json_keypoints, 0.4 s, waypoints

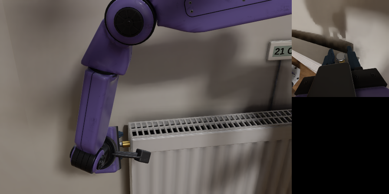R 503 107 686, 38 -78 -50, 38 -37 85, 38. Camera 67 576 1158, 53 -71 -47, -80 -60 0
{"arm": {"points": [458.1, 200.3, 746.3, 492.4, 117.5, 661.5, 514.1, 96.3, 710.4]}}

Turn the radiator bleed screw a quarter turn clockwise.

{"arm": {"points": [458.5, 199.6, 747.3, 499.5, 110.5, 677.5, 507.1, 103.0, 694.4]}}
